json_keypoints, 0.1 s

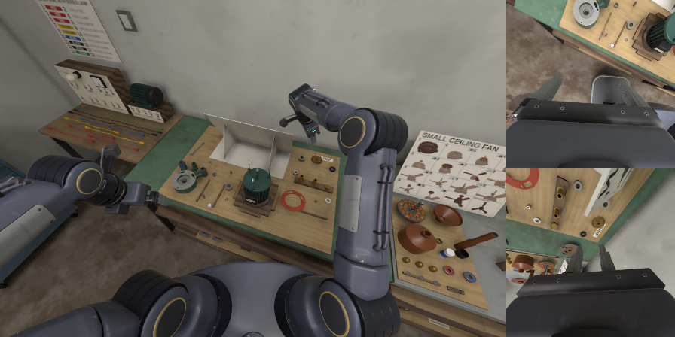R 648 -251 251, 15 -41 -90, 98 19 7, 30. L 296 303 330, 31 0 -95, 0 -100 0, 110. Base. Head 0 52. Camera 48 1 792, 62 0 -78, 0 -100 0
{"right": {"points": [630.3, -202.1, 358.8, 623.3, -255.7, 248.8, 672.3, -246.0, 252.4]}, "left": {"points": [258.6, 303.8, 443.7, 296.3, 238.4, 330.0, 295.9, 368.4, 329.4]}, "base": [0.0, 0.0, 0.000], "head": [0.000, 0.901]}

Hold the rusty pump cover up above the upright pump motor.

{"right": {"points": [624.6, -224.2, 330.9, 613.4, -281.8, 223.3, 662.6, -285.2, 231.6]}, "left": {"points": [258.4, 303.7, 443.7, 296.2, 238.4, 330.0, 295.8, 368.4, 329.5]}}
